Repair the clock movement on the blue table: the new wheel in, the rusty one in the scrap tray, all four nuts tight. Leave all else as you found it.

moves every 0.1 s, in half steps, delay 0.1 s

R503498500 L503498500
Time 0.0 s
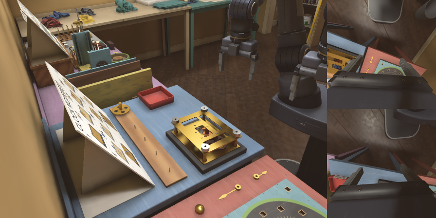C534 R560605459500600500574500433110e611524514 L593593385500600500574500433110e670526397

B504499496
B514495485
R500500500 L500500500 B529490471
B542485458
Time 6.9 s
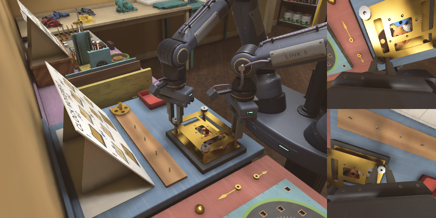C534 R502622414500600500418500558021e555529462 L547622395500600501483499599021e610533360

R502498501500384500500 L503498500498384499500
R502498501500376500500 L503498500498376499500
R502498501500374500500 L503498500500374500500
R502498501500374500500 L503498500500374500500
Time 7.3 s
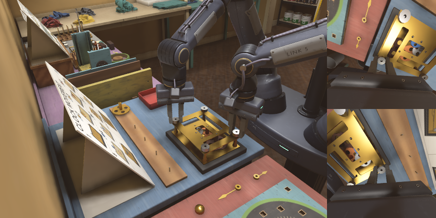C534 R502622414500600500402500479021e551530466 L547622395500600500416500554021e611530365

R502498501500378500500 L503498500500378500500
R502498501500374500500 L503498500500374500500
R502498501500374500500 L503498500501374498500
R502498501500378500500 L503498500501378498500
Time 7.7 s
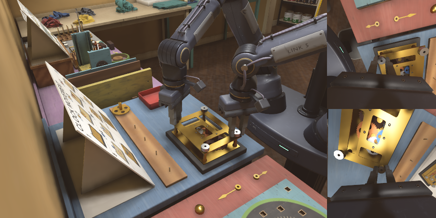C534 R502622414500600500455500410021e547531470 L547622395499600500405499468021e612527370

R502498501500376500500 L503498500500376500500
R502498501500376500500 L503498500498376499500
R503498500500376500500 L503498500500376497500
R503498500500378500500e473516520 L504498501501378498500
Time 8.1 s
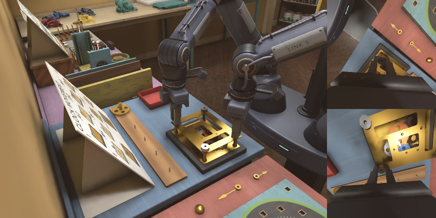C534 R502622414500600500542500409021e543533474 L547622395500600500466500406021e613525375

R503498500500378500500 L504498501500378500500
R503498500500376500500 L504498501500376500500
R503498500500376500500 L504498501500376500500
R503498500500376500500 L504498501500376500500
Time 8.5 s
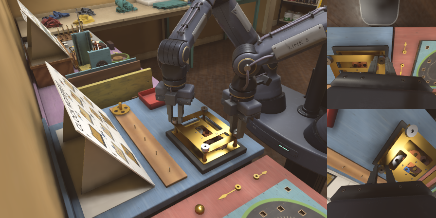C534 R502622414500600500597500476021e538536479 L547622395500600500552500414021e613524381

R503498500500376500500 L504498501500376500500
R503498500500374500500 L504500501500376500500
R503498500500376500500 L504500501500376500500e499496539
R503498500500374500500 L503500502500374500500
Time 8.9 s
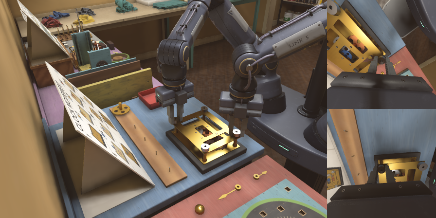C534 R502622414500600500579500561021e535539482 L547622395500600500599500486021e614523387

R503498500500376500500 L503500502500376500500
R503498500500374500500 L503500502500376500500
R503498500500374500500 L502500501500374500500
R503498500500378500500e475526514 L502500501500376500500
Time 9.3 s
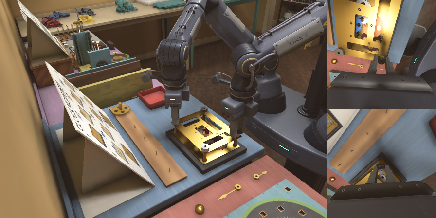C534 R502622414500600500502500600021e531542484 L547622395500600500572500569021e614522395

R503498500500376500500 L503500500500376500500e493504560
R503498500500378500514 L503500500500378500515e489512596
R502498501500418500511 L503500500500418500511e489516586
R502498501500464500500 L503500500500464500500
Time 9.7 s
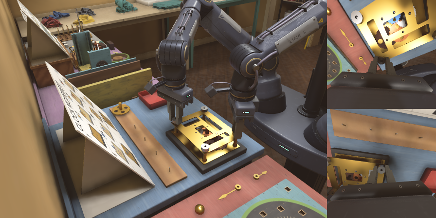C534 R502622414500600500425500566021e526547487 L547622395500600500494500600022e613523408

hold
hold
R503500500
R503500500500504500500 L502498501500504500500
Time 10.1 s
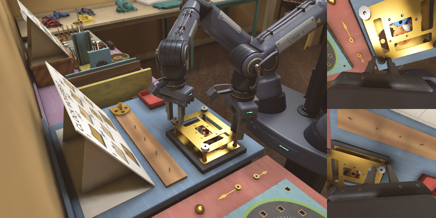C534 R502622414500600500420500561032e525548488 L547622395500600500486500599032e613524414

R503500500500540500500 L502498501500540500500e498502503
R503498500500588500500 L503498500500588500500
R503498500500616500500 L503500500500616500500
R503498500500622503500 L501498498500622500500
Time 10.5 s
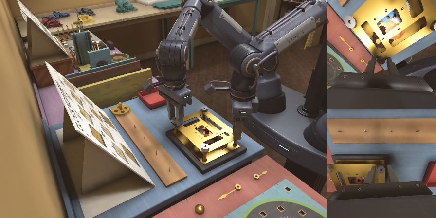C534 R502622414501600500451500587032e526547487 L547622395500600500527500596032e613524412

R503498500502626501500 L501498498500626500500
R503496500500626500500 L503498500502626501500
R502498501500626500500 L503498500502626501500
R502498501500624500500 L502498501502624501500
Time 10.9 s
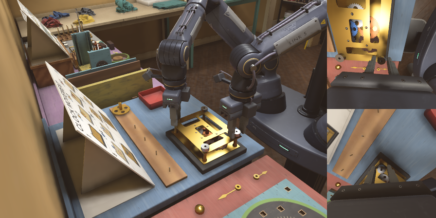C534 R502622414500600500537500593032e531542484 L547622395500600500592500539032e614522401

R502498501500626500500 L502498501500626500500
R501498498500622500500e514488488 L502498501500622500500
R503498500500624500500 L503500500500624500500
R503498500500624500500 L503500500500624500500
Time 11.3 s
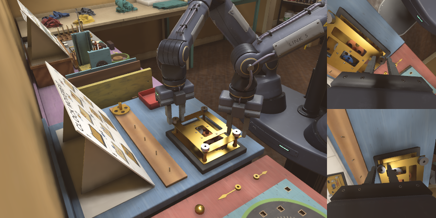C534 R502622414500600500596500528032e535538481 L547622395500600500588500452032e614522392

R502498501502622501500 L503498500500622500500
R502498501502624501500 L502498501500624500500
R502498501500626500500 L502498501502626501500
R503498500500626500500 L503500500500624500500
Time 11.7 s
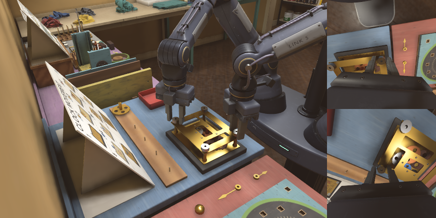C534 R502622414500600500582500443032e539535477 L547622395500600500518500402032e614523385

R503500500500626500500 L503500500500626500500
R502498501500624500500 L502500501500624500500
R502498501500624500500 L502498501500624500500
R502498501499624502500 L502498501500624500500
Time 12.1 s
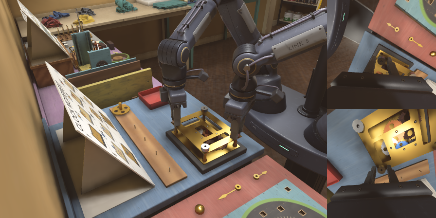C534 R502622414500600500507500400032e544533474 L547622395500600500434500425032e613524379

R503500500499624502500e515494483 L502498501500624500500
R502498501500626500500 L503500500500626500500
R502498501500624500500 L502500501500624500500
R502498501500626500500 L502500501500626500500
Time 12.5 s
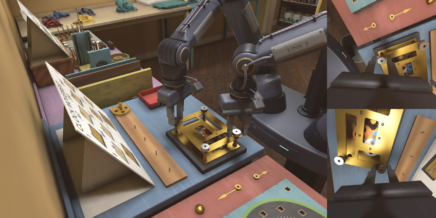C534 R502622414500600500426500433032e547531470 L547622395500600500400500505032e613526373

R503498500500624500500 L502498501500624500500
R502498501500626500500 L503498500500626500500
R502500501500622500500 L502498501502624501500e497508480
R502500501500620500500 L502498501502620501500
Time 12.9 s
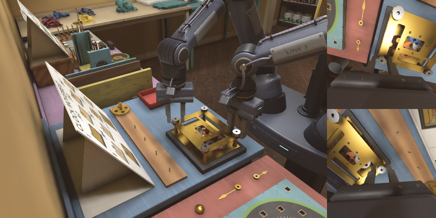C534 R502622414500600500401500516032e552530465 L547622395500600500441500581032e612529367

R502498501502584501500 L502498501500584500500
R503498500502538501500 L501500498500538500500
R502498501500508500500 L502500501
hold
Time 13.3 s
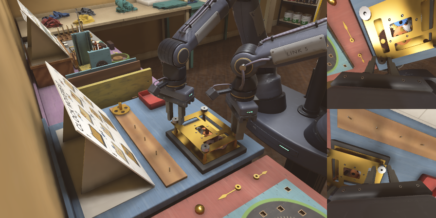C534 R502622414500600500421500561032e555529461 L547622395500600500487500599032e611530364

hold
hold
R502500501500500500468 L502498501500500500468
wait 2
R503498500
hold
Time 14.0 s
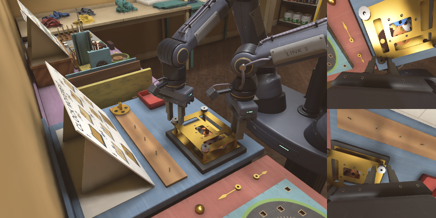C534 R502622414500600500421500561032e555529461 L547622395500600500487500599032e611530364

hold
hold
hold
R503498500500480500500 L502500501500482500500
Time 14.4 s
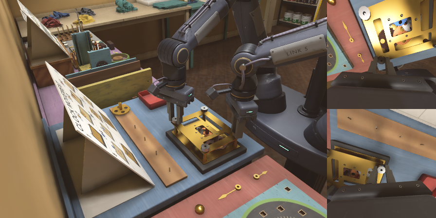C534 R502622414500600500421500561021e555529461 L547622395500600500487500599021e611530364

R503498500500434500500 L502500501500436500500
R503498500500396500500 L502500501500396500500
R502498501500378500500 L502500501500376500500
R502498501500376500500 L503500500500376500500
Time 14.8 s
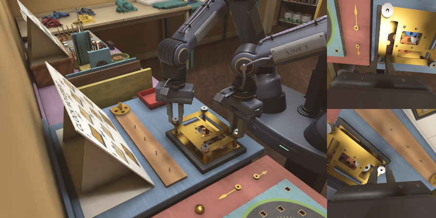C534 R502622414500600500401500513021e553529464 L547622395500600500439500579021e612529367

R503498500500376500500 L503500500500376500500
R503498500498376499500 L503500500500378500500
R503498500498376499500 L503500500498376499500
R503498500500376500500 L503500500498376499500
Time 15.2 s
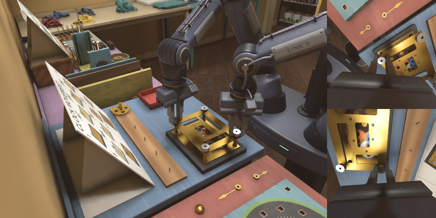C534 R502622414500600500428500430021e549530468 L547622395500600500400500502021e613526372

R502498501500376500500 L503500500500376500500
R503498500500374500500 L503500500500374500500
R503498500501374498500 L503500500500374500500
R503498500501374498500 L503500500500374500500
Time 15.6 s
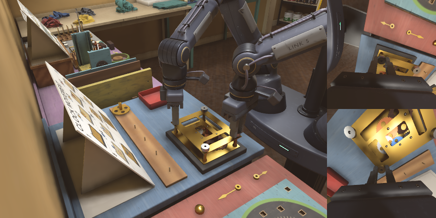C534 R502622414500600500510500401021e545532473 L547622395500600500437500423021e613525377

R503498500500378500500 L504500501501378498500
R502498501500376500500 L504500501501374498500e500494534
R502498501500374500500 L504500501501374498500
R502498501500376500500 L504500501500378500500
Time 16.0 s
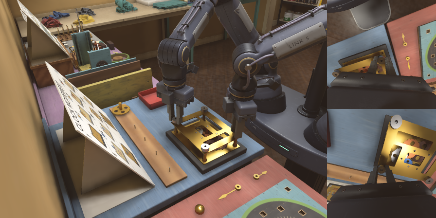C534 R502622414500600500584500445021e541534476 L547622395500600500521500402021e614523383

R503498500500376500500 L504500501500376500500
R503498500500378500500 L504500501501376498500
R503498500500376500500 L504500501501376498500
R503498500500374500500e473520517 L504500501500376500500
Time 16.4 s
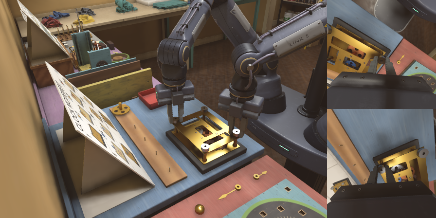C534 R502622414500600500595500531021e537537480 L547622395500600500589500455021e614522390

R502498501500374500500 L504500501500376500500
R502498501500376500500 L503500502500376500500
R502498501500376500500 L503500502500376500500
R503498500500376500500 L503500502500376500500
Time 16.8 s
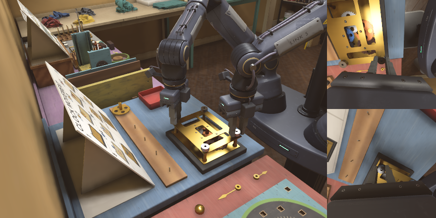C534 R502622414500600500535500594021e532540483 L547621395500600500591500541021e614522397

R503498500500374500500 L502500501500374500500e493508557
R503498500500378500500 L502500501500378500500
R502498501500374500500 L503502500501374498500e485520581
R502498501500396500515 L503502500501396498515e483528594
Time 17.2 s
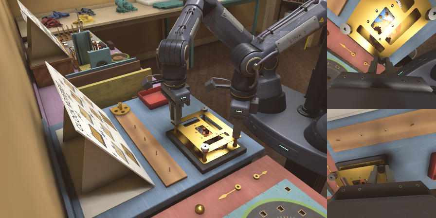C534 R502622414500600500449500586021e528545486 L547621395500600500525500597021e614523408

R502498501500440500511 L503500500498440499511
hold
R503498500500498500500 L501500498500498500500
L502500501500500500500
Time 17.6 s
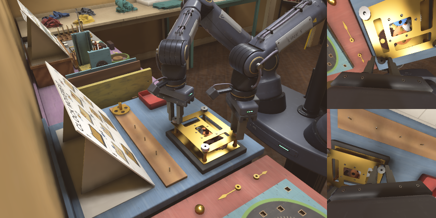C534 R502622414500600500420500561024e526547487 L547621395500600500487500599032e612526421

hold
R503500500500520500500 L503500500500520500500
R503500500500564500500 L501500498500564500500
R503498500502604501500 L501498498500604500500
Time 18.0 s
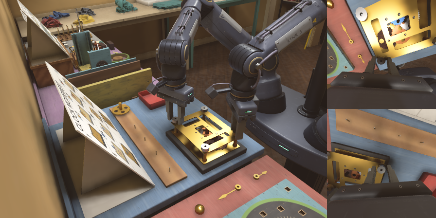C534 R502622414500600500427500568032e526547487 L547622395500600500497500600032e612526420

R503498500502622501500 L503498500500622500500
R503498500500626500500 L503498500502626501500
R502498501500624500500e514484491 L503498500502624501500
R502498501500624500500 L503498500500624500500
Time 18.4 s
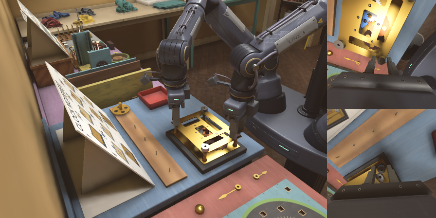C534 R503622414500600500505500600032e530543484 L547622395500600500575500567032e613523409

R501498498500624500500 L502498501500622500500
R503498500500622500500 L502498501500622500500
R503498500500624500500 L503498500502624501500
R502498501502624501500 L503500500502624501500
